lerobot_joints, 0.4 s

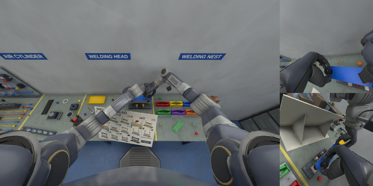R joints 18 58 -68 43 90 -80 -94, 536 -80 176, 1 0 -100, -33 94 0, 25, tips 16 27 124, 23 66 125, 6 67 125, -10 40 59, -22 39 54. L joints 8 34 -58 77 -8 -89 79, 536 75 177, 0 0 -100, -83 -55 0, 26, tips 15 -26 124, 24 -68 126, 6 -67 125, -10 -40 61, -22 -40 55. Torso joints 771. Base. Head 0 54. Camera 108 -1 822, 58 0 -81, 0 -100 0
{"right_j1.pos": 18.4, "right_j2.pos": 57.7, "right_j3.pos": -67.8, "right_j4.pos": 43.2, "right_j5.pos": 90.0, "right_j6.pos": -80.3, "right_j7.pos": -94.3, "right_grip.pos": 26, "right_thumb_x.pos": 16.0, "right_thumb_y.pos": 26.6, "right_thumb_z.pos": 124.1, "right_index_x.pos": 23.5, "right_index_y.pos": 66.2, "right_index_z.pos": 124.8, "right_middle_x.pos": 6.3, "right_middle_y.pos": 67.1, "right_middle_z.pos": 124.8, "right_ring_x.pos": -9.8, "right_ring_y.pos": 39.8, "right_ring_z.pos": 59.2, "right_little_x.pos": -21.6, "right_little_y.pos": 39.2, "right_little_z.pos": 53.5, "left_j1.pos": 8.4, "left_j2.pos": 34.1, "left_j3.pos": -57.6, "left_j4.pos": 76.8, "left_j5.pos": -8.2, "left_j6.pos": -89.1, "left_j7.pos": 79.2, "left_grip.pos": 27, "left_thumb_x.pos": 14.6, "left_thumb_y.pos": -26.4, "left_thumb_z.pos": 123.7, "left_index_x.pos": 23.8, "left_index_y.pos": -67.6, "left_index_z.pos": 125.5, "left_middle_x.pos": 6.1, "left_middle_y.pos": -67.3, "left_middle_z.pos": 124.9, "left_ring_x.pos": -9.7, "left_ring_y.pos": -40.1, "left_ring_z.pos": 60.8, "left_little_x.pos": -21.8, "left_little_y.pos": -39.8, "left_little_z.pos": 55.2, "t1.pos": 770.6, "forward.pos": 0.0, "left.pos": 0.0, "turn_left.pos": 0.0, "pan.pos": 0.0, "tilt.pos": 54.4}

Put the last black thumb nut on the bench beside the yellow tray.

{"right_j1.pos": 18.8, "right_j2.pos": 57.4, "right_j3.pos": -67.9, "right_j4.pos": 44.0, "right_j5.pos": 89.8, "right_j6.pos": -79.9, "right_j7.pos": -93.5, "right_grip.pos": 24, "right_thumb_x.pos": 16.1, "right_thumb_y.pos": 27.8, "right_thumb_z.pos": 123.6, "right_index_x.pos": 23.4, "right_index_y.pos": 66.1, "right_index_z.pos": 124.7, "right_middle_x.pos": 6.3, "right_middle_y.pos": 67.0, "right_middle_z.pos": 124.6, "right_ring_x.pos": -9.9, "right_ring_y.pos": 39.9, "right_ring_z.pos": 59.2, "right_little_x.pos": -21.3, "right_little_y.pos": 39.4, "right_little_z.pos": 52.8, "left_j1.pos": 9.0, "left_j2.pos": 33.9, "left_j3.pos": -57.8, "left_j4.pos": 77.3, "left_j5.pos": -8.1, "left_j6.pos": -88.6, "left_j7.pos": 78.0, "left_grip.pos": 29, "left_thumb_x.pos": 14.9, "left_thumb_y.pos": -24.8, "left_thumb_z.pos": 124.0, "left_index_x.pos": 23.8, "left_index_y.pos": -68.6, "left_index_z.pos": 125.5, "left_middle_x.pos": 6.2, "left_middle_y.pos": -67.4, "left_middle_z.pos": 124.9, "left_ring_x.pos": -9.6, "left_ring_y.pos": -40.0, "left_ring_z.pos": 64.9, "left_little_x.pos": -20.9, "left_little_y.pos": -39.9, "left_little_z.pos": 58.0, "t1.pos": 770.5, "forward.pos": 0.0, "left.pos": 0.0, "turn_left.pos": 0.0, "pan.pos": 0.0, "tilt.pos": 54.4}
